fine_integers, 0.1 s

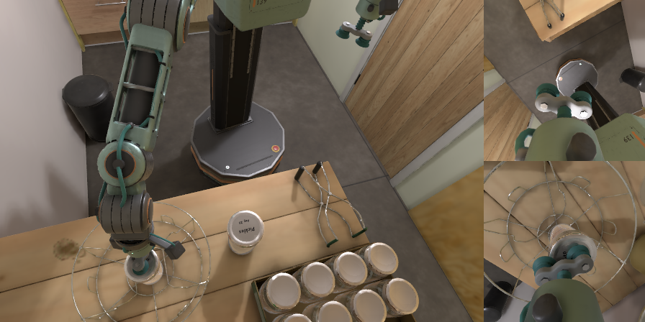R 658 -603 126, 15 -11 -98, 80 -57 19, 0. L 461 -16 373, -1 -10 -99, -78 -62 7, 40. Camera 844 -522 772, -42 29 -86, 44 89 8
65815,-60323,12595,26410,13628,1318,0,46051,-1614,37289,27437,-13199,526,4000

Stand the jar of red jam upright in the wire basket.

65747,-60636,10878,26391,13609,1339,0,46008,-1598,37311,27437,-13200,528,4000
